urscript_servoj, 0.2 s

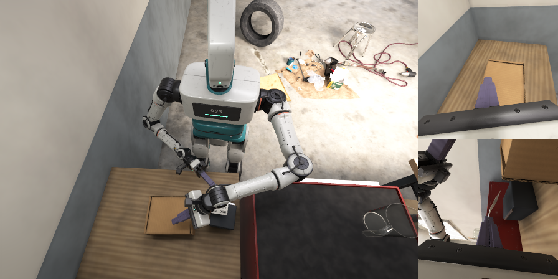R joints 1 34 -49 121 -26 -6 -38, 407 43 141, 63 78 2, -4 5 -100, 0. L joints 91 19 -93 84 -92 42 5, 581 -103 214, 34 -64 -69, -88 -47 0, 0. Torso joints 393. Base. Camera 636 69 1058, -47 -10 -88, -17 99 -3
servoj([0.0208, 0.5897, -0.8488, 2.1114, -0.4605, -0.1012, -0.6600]) # right
rq_move(255) # right
servoj([1.5937, 0.3348, -1.6149, 1.4709, -1.6040, 0.7340, 0.0799]) # left
rq_move(255) # left
set_torso([0.393])
set_base([0.000, 0.000, 0.0000])

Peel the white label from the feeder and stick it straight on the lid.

servoj([-0.0167, 0.6616, -0.7113, 2.0889, -0.4418, 0.0744, -0.6229]) # right
set_base([0.000, 0.000, 0.0001])
